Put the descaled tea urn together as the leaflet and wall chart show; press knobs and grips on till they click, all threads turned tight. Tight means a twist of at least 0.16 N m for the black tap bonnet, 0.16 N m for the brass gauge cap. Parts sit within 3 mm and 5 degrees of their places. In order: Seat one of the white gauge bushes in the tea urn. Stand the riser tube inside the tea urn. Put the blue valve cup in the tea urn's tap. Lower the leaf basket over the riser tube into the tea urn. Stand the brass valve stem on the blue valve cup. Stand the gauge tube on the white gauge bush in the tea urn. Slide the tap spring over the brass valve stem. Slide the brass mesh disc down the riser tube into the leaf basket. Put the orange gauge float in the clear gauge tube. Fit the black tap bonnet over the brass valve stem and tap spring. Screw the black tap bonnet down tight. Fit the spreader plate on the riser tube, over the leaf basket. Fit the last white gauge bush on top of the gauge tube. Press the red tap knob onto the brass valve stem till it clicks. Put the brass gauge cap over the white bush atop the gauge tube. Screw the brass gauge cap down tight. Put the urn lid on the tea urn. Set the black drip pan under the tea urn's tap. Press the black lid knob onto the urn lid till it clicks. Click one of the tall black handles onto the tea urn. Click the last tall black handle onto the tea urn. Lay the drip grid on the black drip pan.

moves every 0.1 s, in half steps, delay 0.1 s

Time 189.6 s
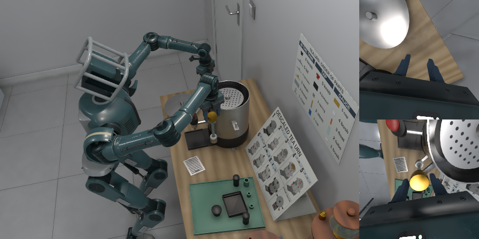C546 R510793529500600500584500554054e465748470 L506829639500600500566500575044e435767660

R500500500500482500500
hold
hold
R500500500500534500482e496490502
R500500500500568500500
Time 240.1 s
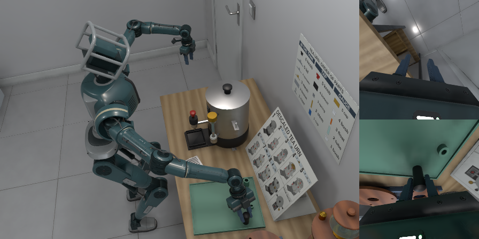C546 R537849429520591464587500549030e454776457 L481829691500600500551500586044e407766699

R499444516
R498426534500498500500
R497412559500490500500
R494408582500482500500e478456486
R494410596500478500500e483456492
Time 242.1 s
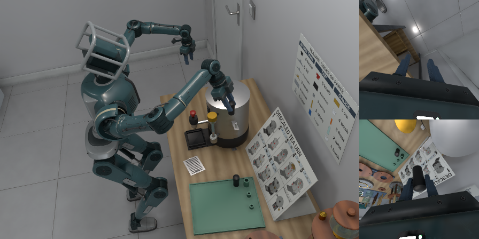C546 R531766525537591483542500591030e460737483 L481829691500600500551500586044e407766699

R493476631500480500500
R491480632499480498500
R491482632500480500500
R491482632502480499500
R491482632502480499500
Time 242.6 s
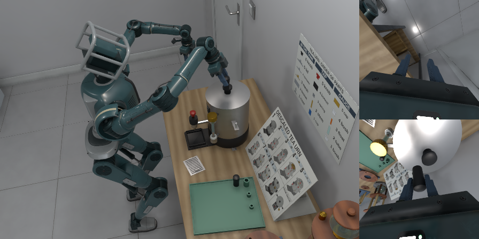C546 R530761556539591489527500596030e464732502 L481829691500600500551500586044e407766699

R491482635500480500500
R492490634500480500500
R491506630499478498500
R494544609501480497500
R495580584502484499500
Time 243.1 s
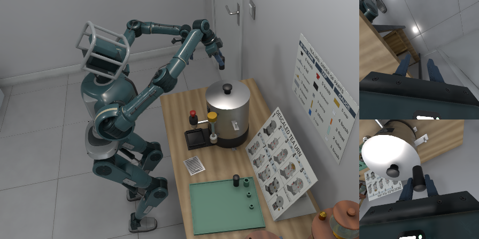C546 R527762593541591497507500600030e462736537 L481829691500600500551500586044e407766699

R500604547502490499500
R500606520500492500500
R501580502
R500550500
R500522500
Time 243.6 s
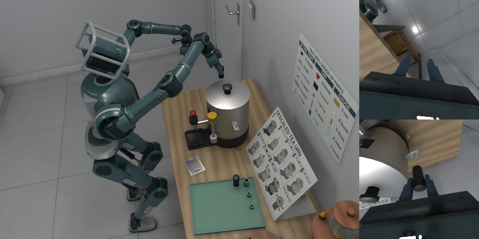C546 R527784599541591500501500600030e468744535 L481829691500600500551500586044e407766699

hold
hold
hold
R498500501
R497504499502500499500
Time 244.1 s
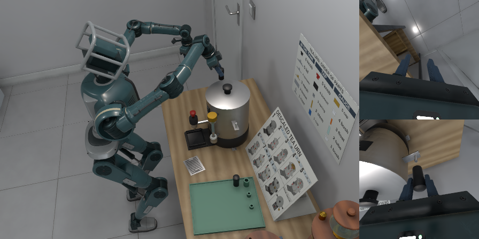C546 R527785599541591500501500600030e468744535 L481829691500600500551500586044e407766699

R496508500e499494489
R496510500
R496510500502500499500
R497510499
R496510497
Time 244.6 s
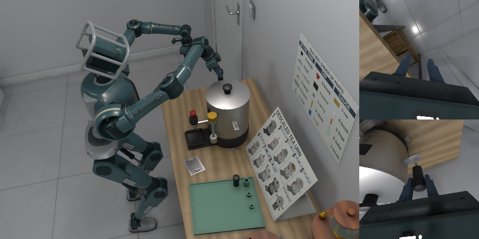C546 R526788599542591501501498600030e468744532 L481829691500600500551500586044e407766699

R496512500503500501500
R497512499
R500512500
R500510500
R500512500
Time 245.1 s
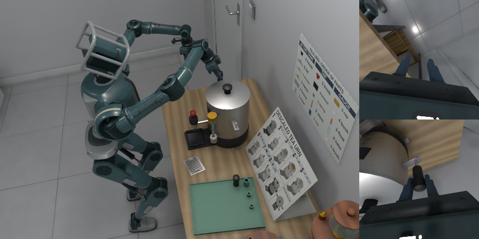C546 R525791599541591502501497600030e469745531 L481829691500600500551500586044e407766699

R500510500
R500512500
R500512500
R500512500
R500512500
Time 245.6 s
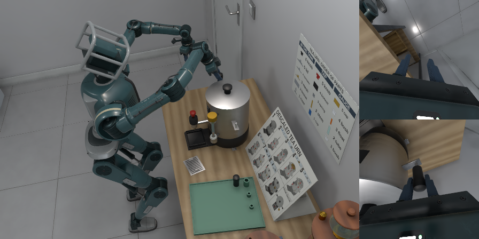C546 R525794599541591502501497600030e470746530 L481829691500600500551500586044e407766699

R500510500
R500510500
R500512500
R500512500
R500512500
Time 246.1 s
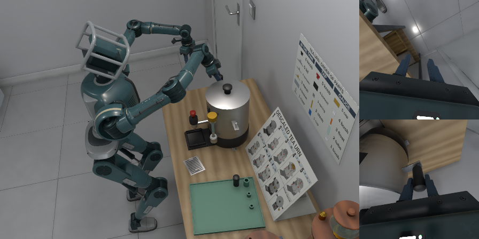C546 R525797599541591502501497600030e470747530 L481829691500600500551500586044e407766699

R500510500
R500510500
R500512500
hold
R500504500
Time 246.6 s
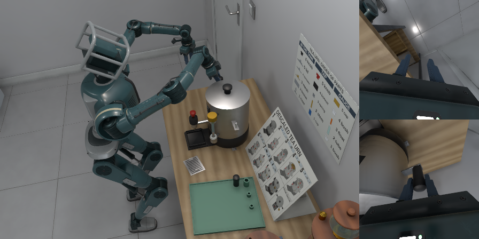C546 R525799599541591502501497600030e471748530 L481829691500600500551500586044e407766699

R500500500
hold
hold
hold
hold
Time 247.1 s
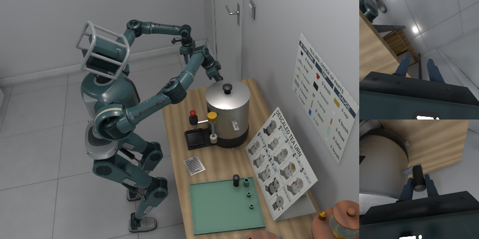C546 R525799599541591502501497600030e471748530 L481829691500600500551500586044e407766699

hold
R500502500
R500506500
R500512500
R500516500
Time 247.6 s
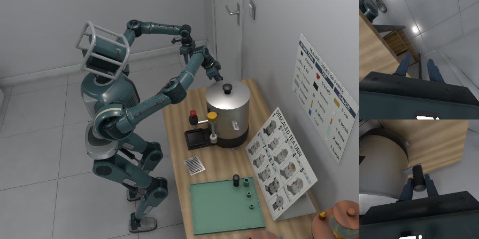C546 R525799599542591502501497600030e471748530 L481829691500600500551500586044e407766699

R500522500
R500526500
R500530500
R498534501
R498540501
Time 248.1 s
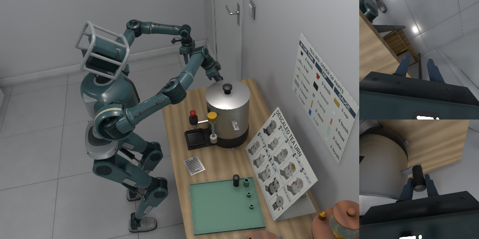C546 R525800599543590502501497600030e471748529 L481829691501600500551500586044e407766699

R503502501500500500500
R500502500499500503500
hold
hold
hold
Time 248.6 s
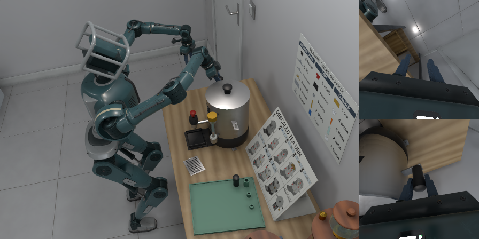C546 R526800599543590502501497600030e471748529 L481829691500600500551500586044e407766699

hold
R498500501500500504500
R498498501
hold
hold
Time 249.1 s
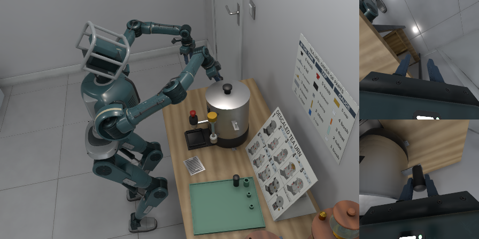C546 R525800599542591502501497600030e471749530 L481829691500600500551500586044e407766699

hold
R498494501
R498492501
hold
hold
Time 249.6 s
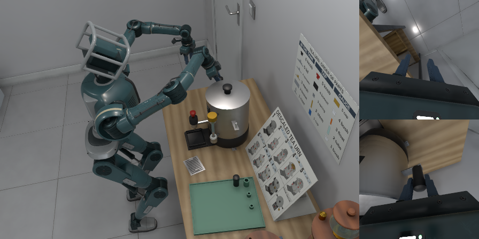C546 R525800599541591502501497600030e471749530 L481829691500600500551500586044e407766699

R498494501
R498496501497500499515
hold
hold
R499502498
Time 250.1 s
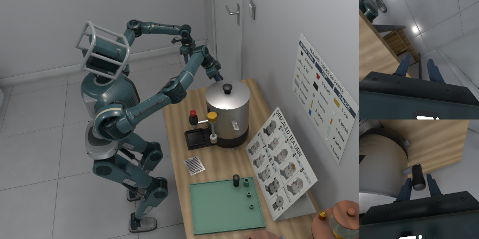C546 R525799599542591502501498600045e471748530 L481829691500600500551500586044e407766699

R501502497
R501488497
R500470500
R498446501
R498428496
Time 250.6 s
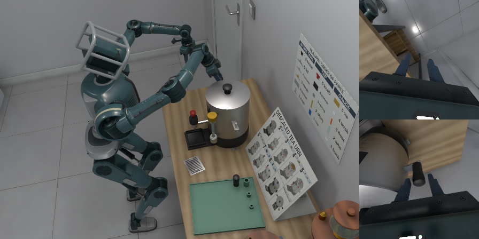C546 R525795599542591501501498600045e470747530 L481829691500600500551500586044e407766699

R501414475
R504410452501502502500
R507426417500510504500
R506450391501518506500
R508468377499520507500
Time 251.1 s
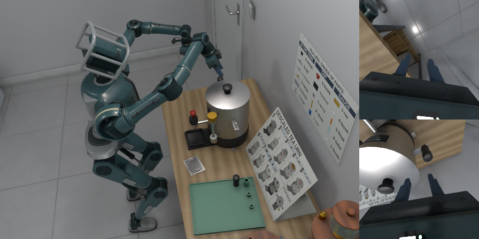C546 R526774583539592499508498600045e467738520 L481829691500600500551500586044e407766699

R508476372498520505500
R508482372500518504500
R508484372501518506500e484492410
R508494370501520506500
R507508373499520507500
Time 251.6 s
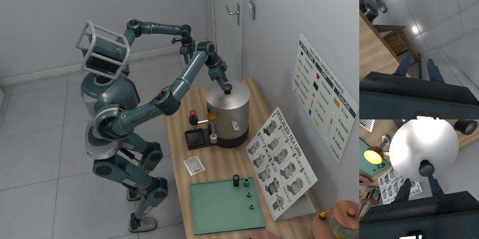C546 R528769550534594493525498597045e465736496 L481829691500600500551500586044e407766699

R508530377501520506500
R508546381501518506500
R507564388501518506500
R506574395501518506500
R506580400501518506500
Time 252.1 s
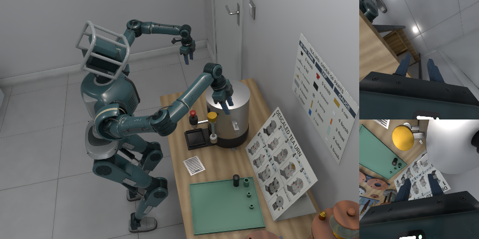C546 R530782519527596489541499591045e461744476 L481829691500600500551500586044e407766699

R505582403503518505500e480538443
R506580404503518505500
R505580403502518504500
R506584404502518504500
R506588409503518505500
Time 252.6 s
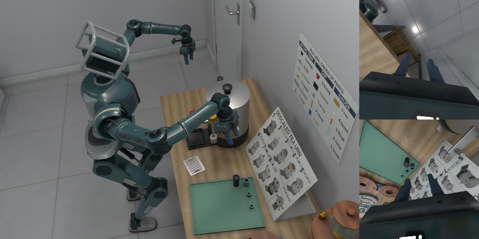C546 R531801496522597487554499584045e456753464 L481829691500600500551500586044e407766699

R505596420503516505500
R504604434502514504500
R503606454501512502500
R502600472501508502500e504526498
R502574490e505520502
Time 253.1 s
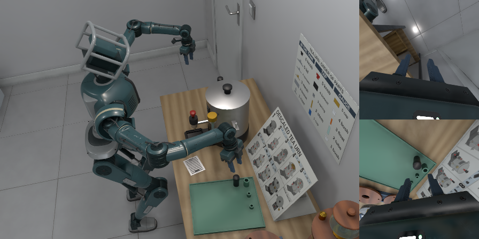C546 R532830478516598486565500576045e454765458 L481829691500600500551500586044e407766699

R499546498e505514502
R500520500
R500506500
hold
hold
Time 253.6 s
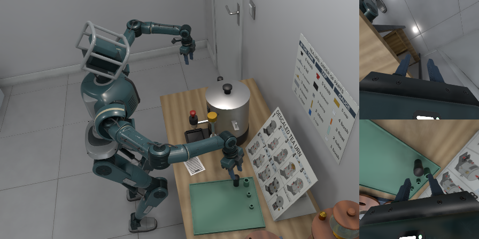C546 R532836478516598486565500576045e455767458 L481829691500600500551500586044e407766699

hold
hold
R500508500500502500500
R500518500
R500526500
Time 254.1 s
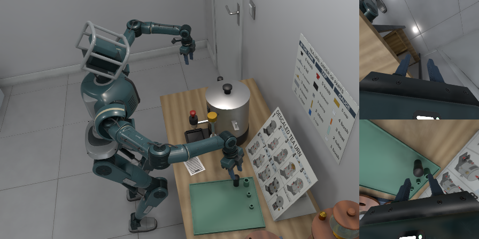C546 R532838478516598486565500576045e455768458 L481829691500600500551500586044e407766699

R500528500
R500530500
R500528500
R500528500
R500528500
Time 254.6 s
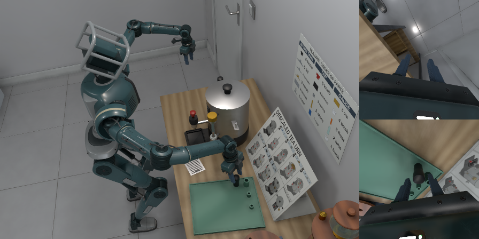C546 R532846478516598486565500576045e456771459 L481829691500600500551500586044e407766699

R500524500
R500518500
R500510500
hold
hold
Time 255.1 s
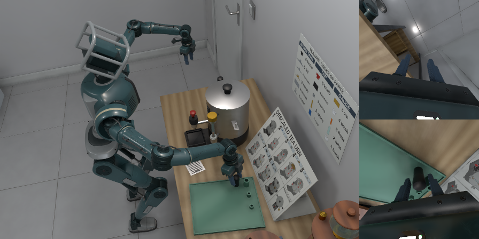C546 R532850478516598486565500576045e457772460 L481829691500600500551500586044e407766699

R500500500500500500472
hold
hold
hold
hold
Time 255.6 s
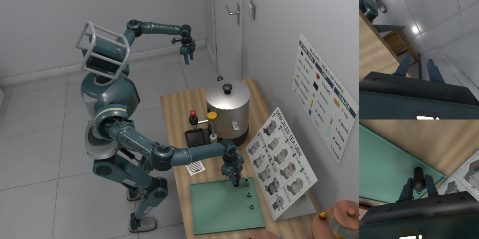C546 R532850478516598486565500576030e457772460 L481829691500600500551500586044e407766699

hold
R500486500
R500468500
R502444508
R502422519
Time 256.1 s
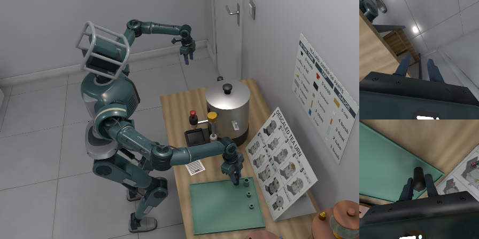C546 R532843478516598486565500576030e456770459 L481829691500600500551500586044e407766699

R504402536500496500500
R507390552500492500500e509454518
R509388562498490501500e516450530
R509388566498490501500e519452535
R509392571500490500500e521456541
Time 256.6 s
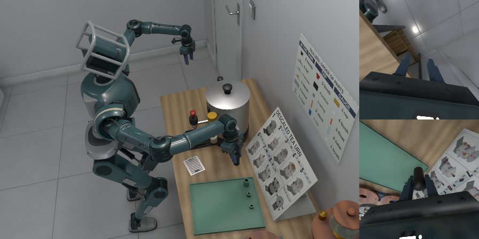C546 R534819490517598487561500579030e457761462 L481829691500600500551500586044e407766699

R510398577500492500500e524456551
R511404585500492500500e529458562
R513412593500490500500e529458570
R512424592500490500500
R512436587500492500500
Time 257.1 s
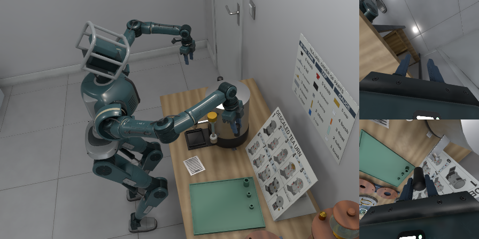C546 R537791514518598488553501585030e465748480 L481829691500600500551500586044e407766699

R508458565
R506476541500498500500
R504488518
hold
hold
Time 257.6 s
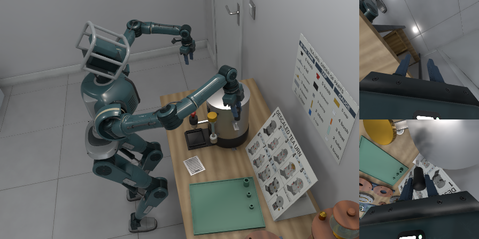C546 R538785524518598489552501586030e468745489 L481829691500600500551500586044e407766699

hold
hold
hold
R497506499
R496510500
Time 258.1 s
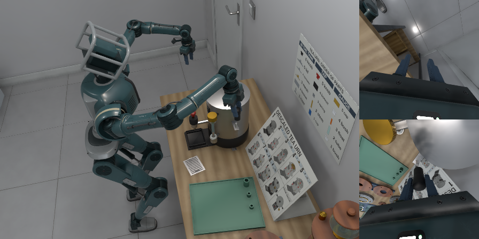C546 R538785524518598489552501586030e467745489 L481829691500600500551500586044e407766699

R496512500
R496510502
R498512501
R498512501
R498512501
